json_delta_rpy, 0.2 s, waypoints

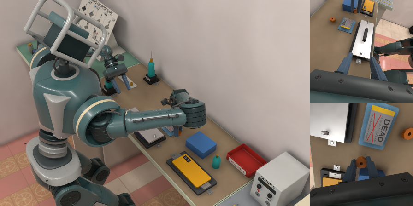R 443 -163 52, 1 0 -100, 89 45 1, 27. L 355 165 129, 0 -76 -65, -100 -4 5, 47. Base. Camera -321 -1067 1203, 44 63 -64, 82 -57 0

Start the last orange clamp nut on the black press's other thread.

{"right": {"position": {"x": -22.6, "y": 12.9, "z": 14.9}, "rotation": {"roll": -0.3, "pitch": 0.2, "yaw": 28.5}, "grip": 0.20}, "left": {"position": {"x": 45.3, "y": -54.6, "z": -14.2}, "rotation": {"roll": 13.0, "pitch": 11.2, "yaw": 15.8}}, "base": {"forward": -0.3, "left": -0.2, "turn_left": 0.0}}
